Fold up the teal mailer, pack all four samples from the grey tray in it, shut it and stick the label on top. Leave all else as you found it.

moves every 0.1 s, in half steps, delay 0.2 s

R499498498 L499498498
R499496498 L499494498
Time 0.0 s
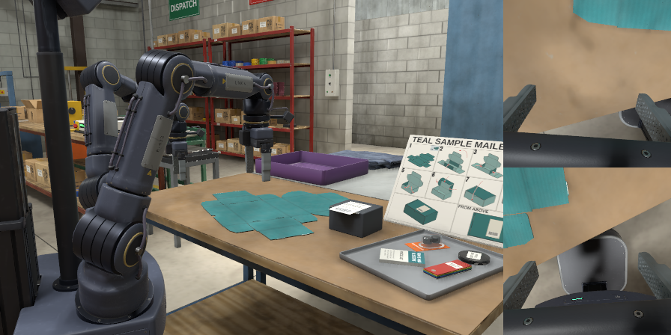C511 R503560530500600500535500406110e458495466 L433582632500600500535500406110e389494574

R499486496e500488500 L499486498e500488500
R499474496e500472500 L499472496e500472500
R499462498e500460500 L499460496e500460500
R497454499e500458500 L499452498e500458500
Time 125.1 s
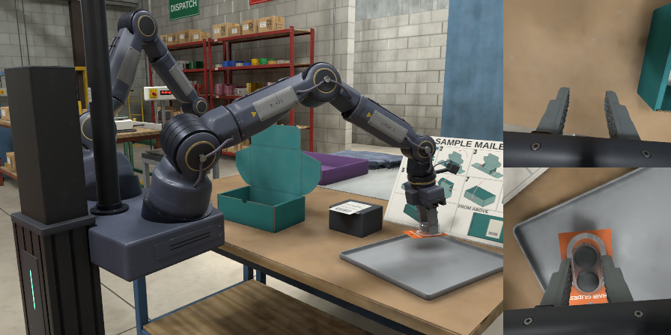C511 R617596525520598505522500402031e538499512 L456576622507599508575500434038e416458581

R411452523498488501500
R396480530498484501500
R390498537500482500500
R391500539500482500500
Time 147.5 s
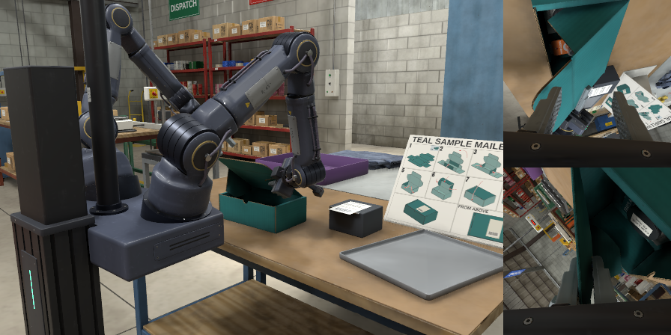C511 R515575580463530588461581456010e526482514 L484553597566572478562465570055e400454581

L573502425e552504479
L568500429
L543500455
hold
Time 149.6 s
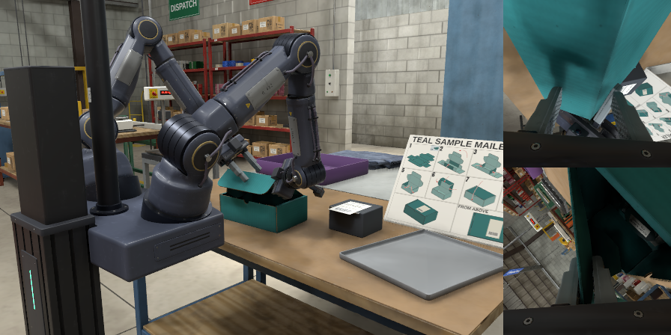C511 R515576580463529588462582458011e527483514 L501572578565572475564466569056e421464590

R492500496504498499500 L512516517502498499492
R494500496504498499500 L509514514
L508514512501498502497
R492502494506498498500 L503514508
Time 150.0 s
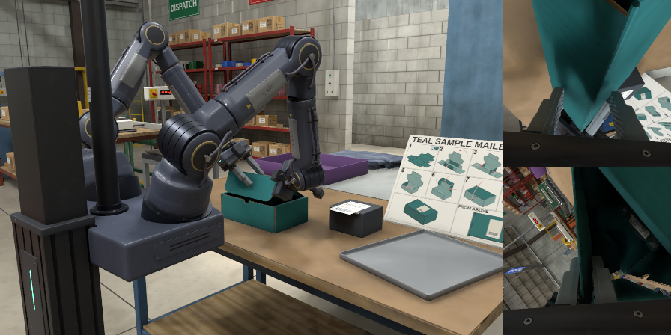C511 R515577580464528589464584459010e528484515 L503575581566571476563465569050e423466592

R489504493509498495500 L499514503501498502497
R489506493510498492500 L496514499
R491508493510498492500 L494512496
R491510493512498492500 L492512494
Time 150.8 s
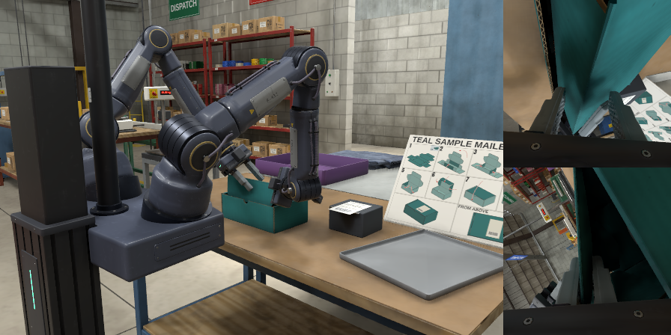C511 R514580579466520592474592471010e532491515 L503579580565572476563465569047e425469594

hold
hold
hold
hold
hold
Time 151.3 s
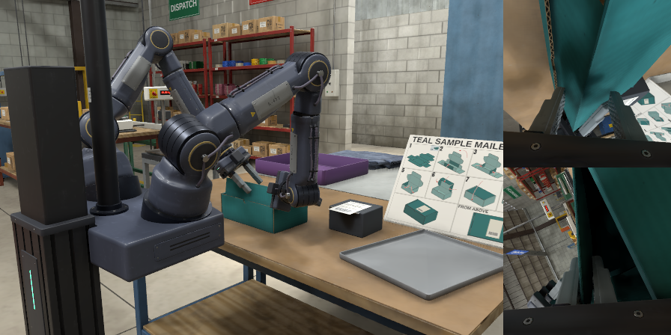C511 R513581578467518593476593474010e533493515 L502580579565572476563465569047e426469594

R497500499500500500510
R497500499500500500503
R500498494500500500504
R512492473500502500500 L497500499500500500490
R524488449500506500495e506488475
R532486435500508500500
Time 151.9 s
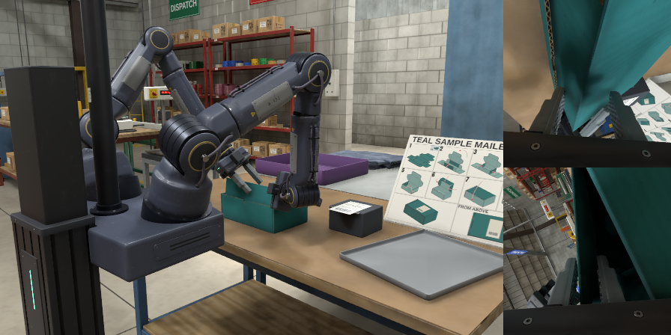C511 R514581576467518593476593474018e534493514 L502580579565572476563466569047e426469594

R532484435500508500504 L497502499501500502510
R533476425500506500500 L494504502499506503509
R538472415500506500504 L492506503501512502516
R550480412497508499500 L489510504
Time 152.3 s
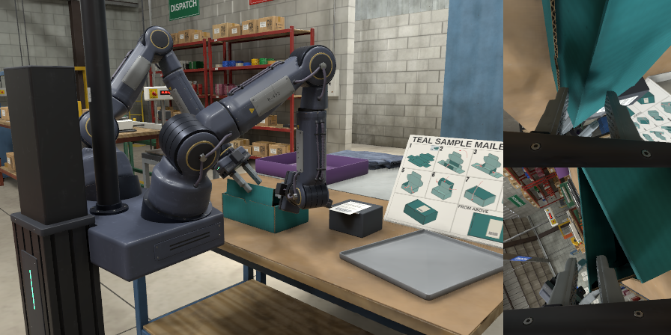C511 R521578564472518594475593474020e535490508 L502580579565572476564465569039e426469594

R564494418496512499503e504492458 L485514501500504500518
R580512425493520498500e509504467 L482518498
R587524433490524497503e513512472 L482522496500500500509
R590528436488526496500e514514474 L483524495
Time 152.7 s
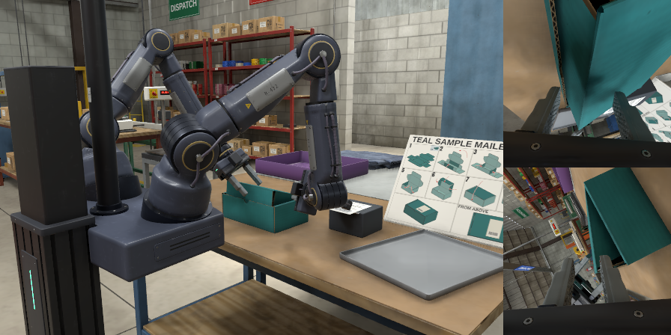C511 R533576546479521596473593474027e535486497 L500582580564572472567465565058e426470596

R591530440488526496500e513518476 L486526496e508518516
R584532455490524497500e514522485 L491524499
R575534478490522497500e513524495 L493524498
R546528516493514498500e509518514 L497520497
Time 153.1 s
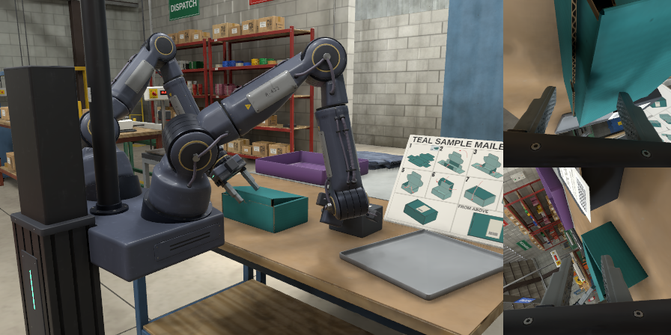C511 R555583533500530596470591472030e539490490 L497588579564572473567465565067e427474599

R518522545497506499503 L497518499
R503512537
L498498501499500503495
L499468509498500507500
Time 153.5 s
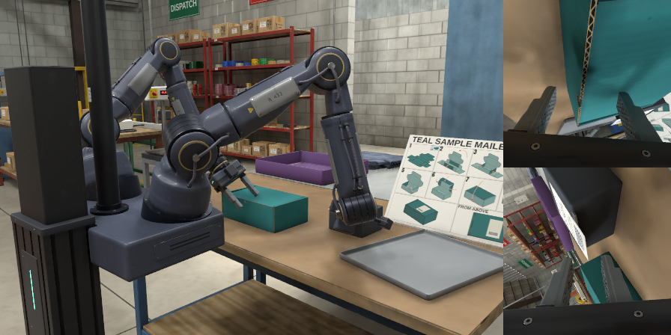C511 R561588538506532594469591471030e541493493 L497591579564572473567465565067e430476600

R496496501 L501436521497500510484e464452470
L506440540497498516500e496446436
L508466552499496526473
L510480564497496533500
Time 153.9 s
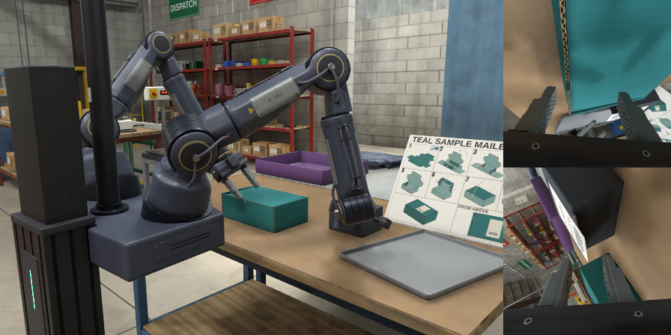C511 R561588538506532594469591471033e541494494 L497583583560574471569470566064e425472598

L508482569496496536486
L506482572496496536500
R497498499 L506480572497496533500
L504484554499496526500
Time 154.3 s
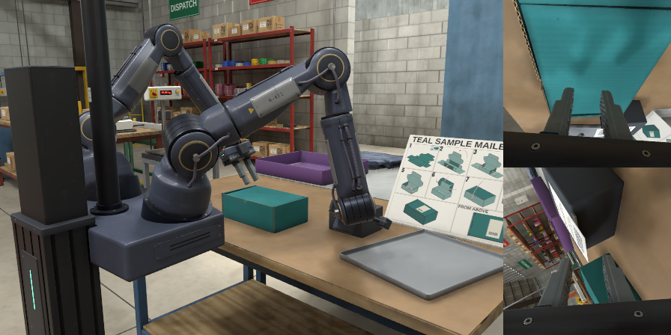C511 R562588538506532594469591471033e541493494 L500578598539587470572491568029e437468582

L500492523498498513500
hold
hold
hold
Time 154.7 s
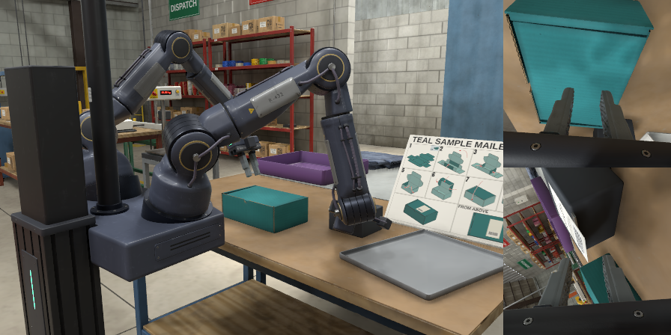C511 R562588538506532594469591471033e541494494 L500576605529591469572501570029e442472580

hold
hold
R496498501
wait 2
R497498503
R502502516
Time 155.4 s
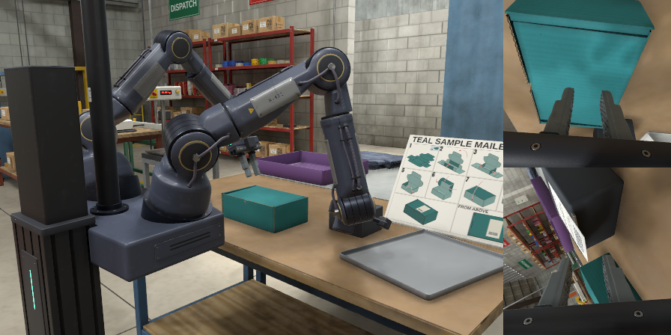C511 R561588538506532594469591471033e541494494 L501576605529591469572500570029e442472580

R504506530
R506508536
R506508536499500498494
R508504533
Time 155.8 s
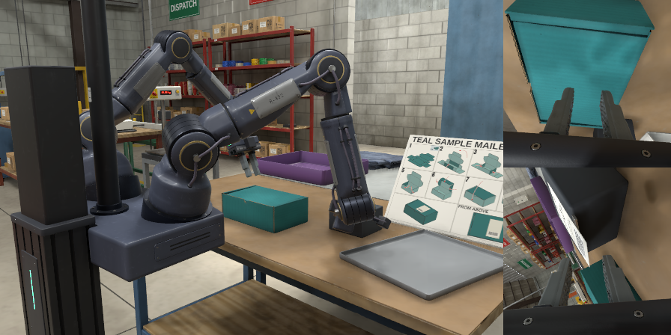C511 R563590544506532594469591471033e541495496 L501576605529591469572500570029e442472580

R506500530500502500478
R502496518
R499492509500500500491
R501488502
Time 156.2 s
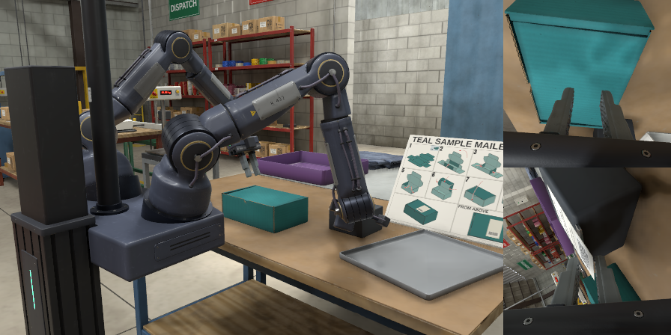C511 R564590550507532594469591471011e541496498 L501576605529591469572500570029e442472580

R501488502
hold
hold
R498496501500500500495
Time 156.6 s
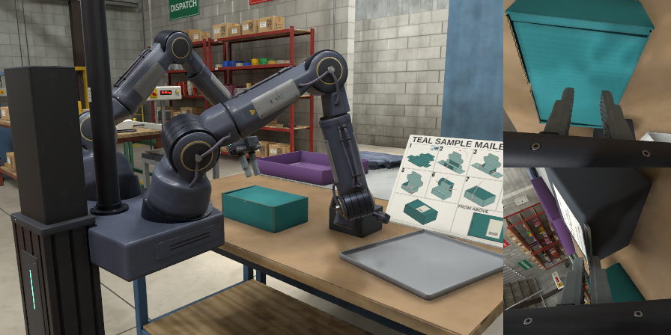C511 R565589550506532594469591471005e540494499 L501576605529591469572500570029e442472580

hold
hold
hold
R498482501
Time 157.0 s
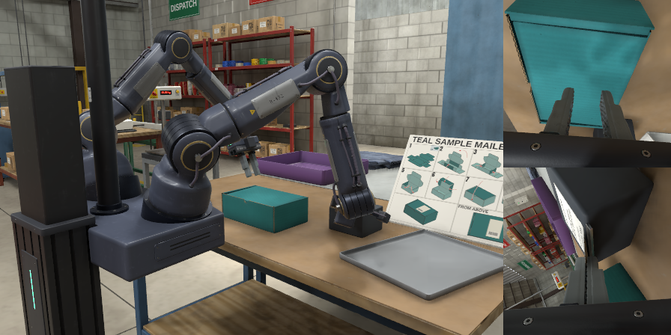C511 R565588550506532594469591471000e540494499 L501576605529591469572500570029e442472580

R501464502
R504454505
R505456507e480468503
R506452511e478468504
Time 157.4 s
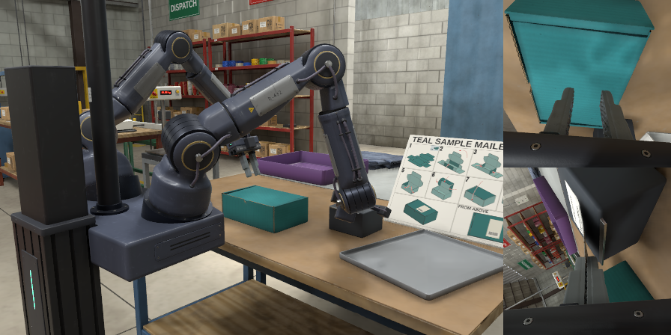C511 R565584551506532594469591471000e538491498 L501576605529591469572500570029e442472580

R499452515e475466502
R465462527 L498498501
R429476540
R409484547
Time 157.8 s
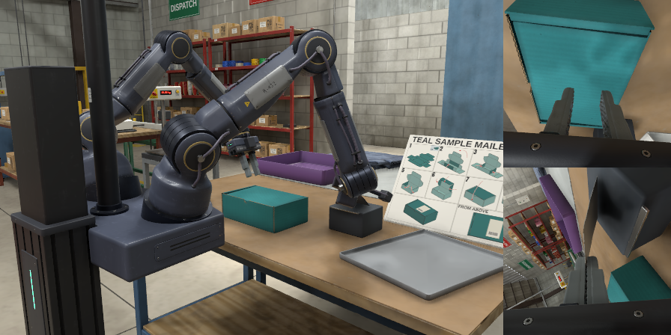C511 R566575553507533594469591471000e533483498 L501576605529591469572500570029e442472580

R407488548
R404490547
R402490547
R404490547e477486536
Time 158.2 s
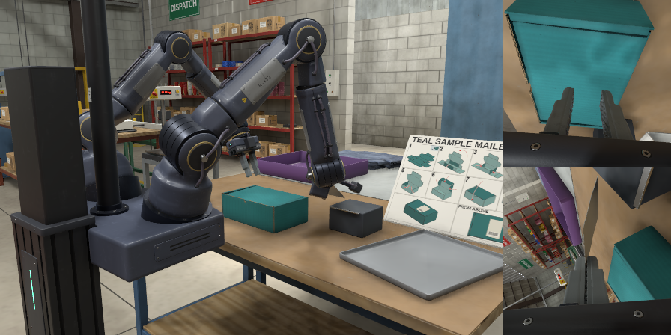C511 R544571564507532594469591471000e526476501 L501576605529591469572500570029e442472580

R402490547e475490543
R404490547
R404490547
R404490547
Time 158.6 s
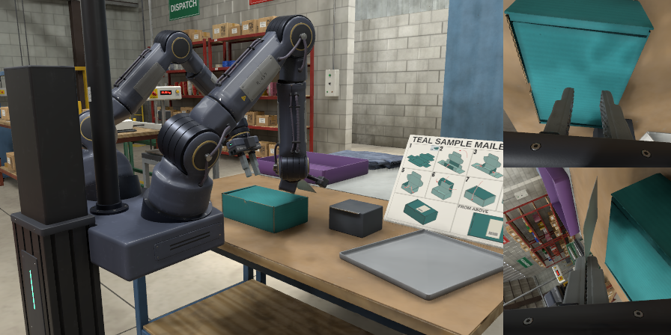C511 R524570574507532594469591471000e521473509 L501576605529591469572500570029e442472581

R411492542
R444494526
hold
hold
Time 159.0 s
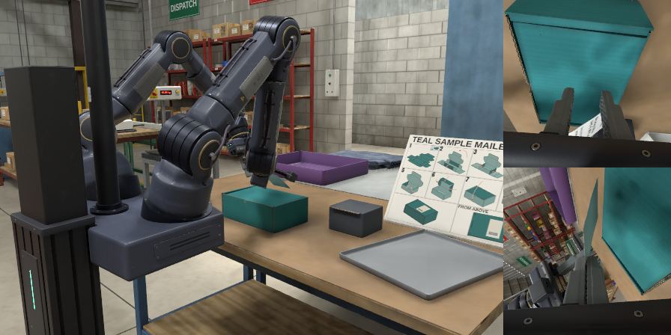C511 R508568582506533594469591471000e515472517 L500576605529591469572500570029e442472580

hold
hold
hold
R497512499
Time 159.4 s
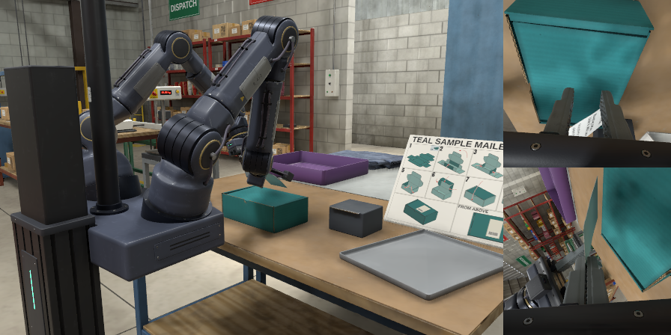C511 R507568583506533594469591471000e514472518 L501576605529591469572500570029e442472580

R497526499 L501500496
R499532498 L514506485
R499532498 L530510470
R496532495 L537512461
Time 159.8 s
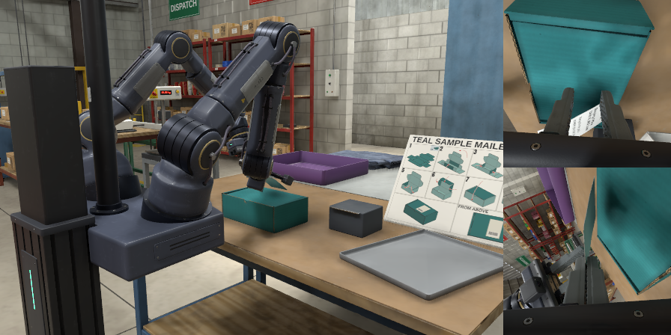C511 R507573583506533594469591471000e516477522 L502577604529591469572500570029e442472580

R491530493 L537514461502502499500
R488528491 L537514461
R490528491 L534518465
R490530491502500499500 L525528474
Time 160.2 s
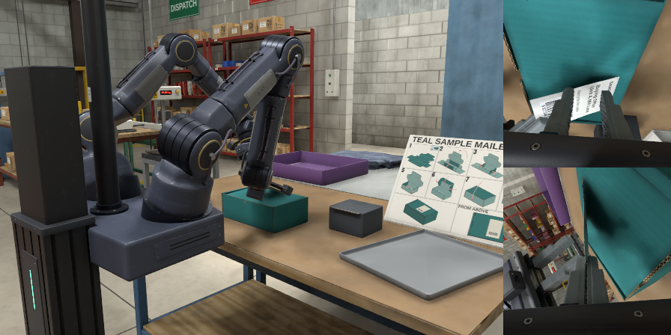C511 R506579582506532594469591471000e519482526 L509579598529591470572500569029e446474577

R491530493 L514538485
R492518496 L504538494
L499530498
L497516499
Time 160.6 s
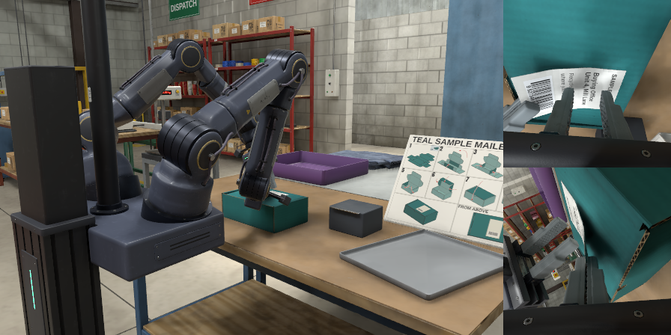C511 R505585580507532595469591472000e522491531 L514587593529591470572500569029e452479576

R497496499500498500511
hold
hold
hold
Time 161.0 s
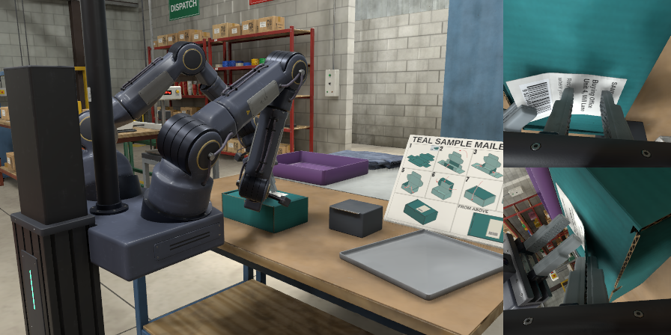C511 R505586580506533594469590470000e522491531 L514588593529591469572500569029e452480577

R497496499502500499500
hold
R498498494
R496494476
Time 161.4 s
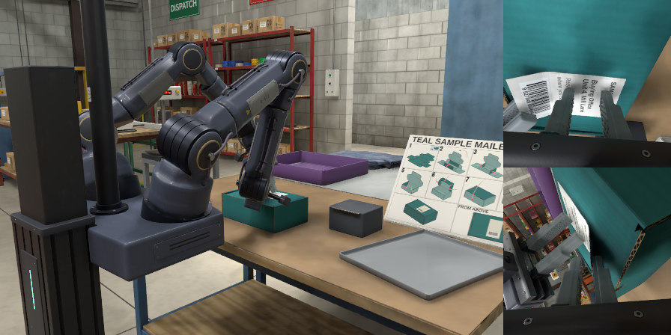C511 R504585580506532595470591471011e522491531 L514588593529591470572499569028e452480577

R496490453500500500503
R508488438
R523486433500500500509 L497504497
R544486427 L494496496
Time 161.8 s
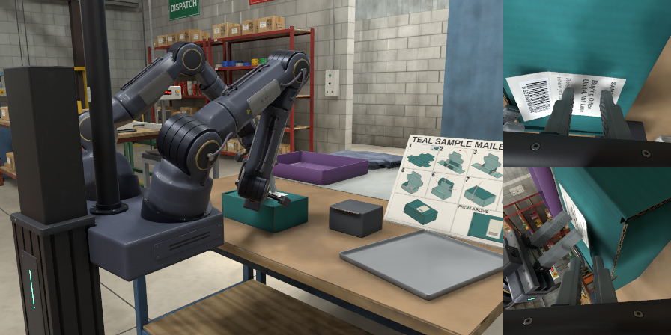C511 R505583572506532595470591471011e524491528 L514588593530591470572499569028e452480577

R563486427502500499507 L488488491
R569486427 L479486482
R569486427500500500506 L470492475e488480485
R571486426 L468498471
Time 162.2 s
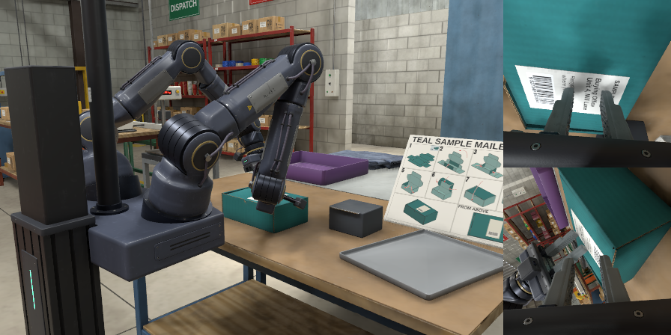C511 R515581559506532595470591472027e529488518 L513587592529591470572500569029e451479576

R566486430 L472504476
R540492456 L483510487
L492516494
L496512499
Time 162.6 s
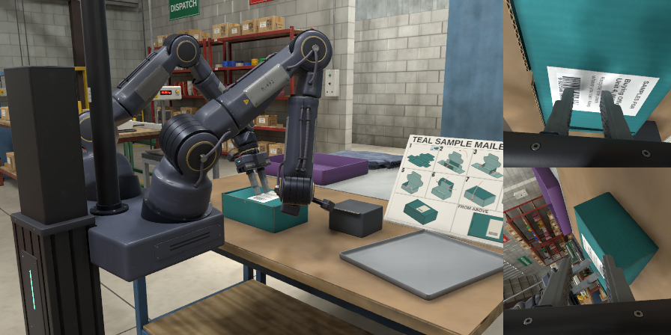C511 R530578544506532595469591471033e532483504 L507587587529591470572499569029e449475574

R497498503 L497502499
R498498501 L494476502
L488448508
L465436527
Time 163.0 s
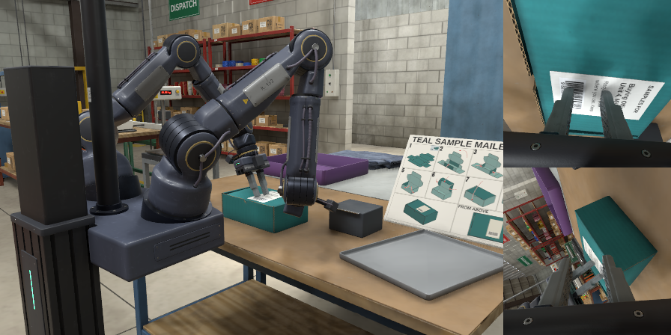C511 R530578543506532595469591471033e532483503 L507588586529591470572499569029e449475574

L440442551
L426446567
L424452567
L424452567
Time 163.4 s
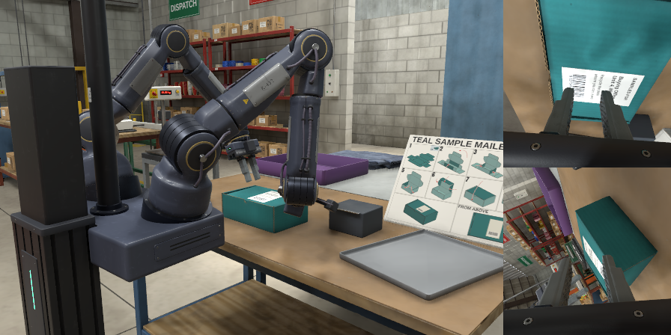C511 R530578543506532595469591471033e532483503 L499576594529591470572499569029e441468574

L427456564
L453472540
L482490515
hold
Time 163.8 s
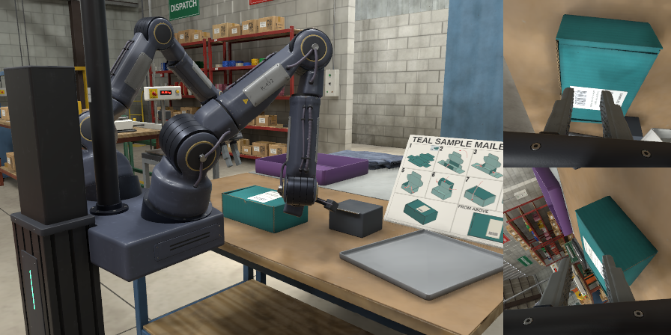C511 R530578544506532595469591471033e532483503 L483566608530591470572499569029e427462580

hold
hold
L497498499
hold
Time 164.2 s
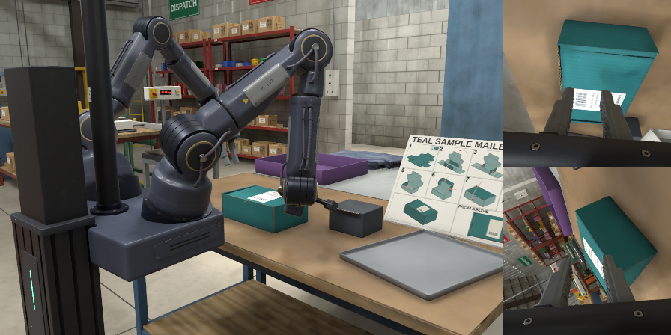C511 R530578543506532595469591471033e532483503 L483566608529591470572500569029e427462580

hold
hold
hold
hold
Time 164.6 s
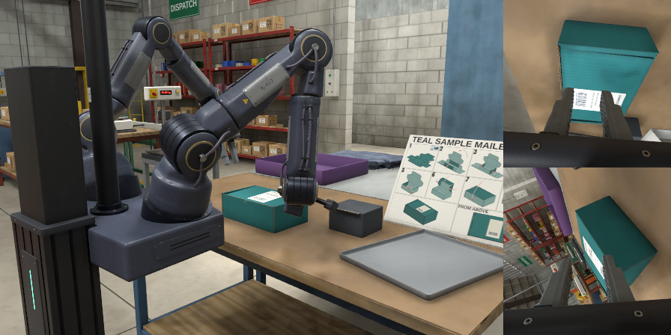C511 R530578544506532595469591471033e532483503 L483566608529591470572500569029e427462580

hold
hold
hold
hold
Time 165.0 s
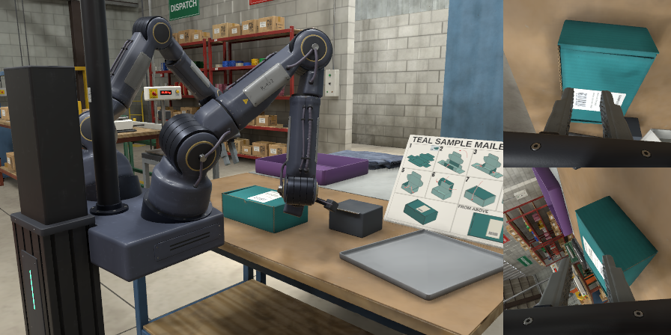C511 R530578544506532595469591471033e532483503 L483566608529591470572500569029e427462580

done
